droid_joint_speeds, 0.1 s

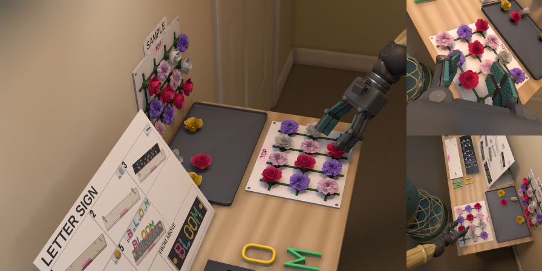R joints 156 36 9 132 26 -15 80, 603 -152 77, 28 64 -71, 91 -41 0, 66. Torso joints 435. Base. Camera 110 869 963, 52 -58 -62, -77 -64 -5

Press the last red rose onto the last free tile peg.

[-0.23, -0.24, 0.33, -0.25, 0.27, 0.12, 0.16, 0.41, -0.008, 0.000, 0.000, 0.00]
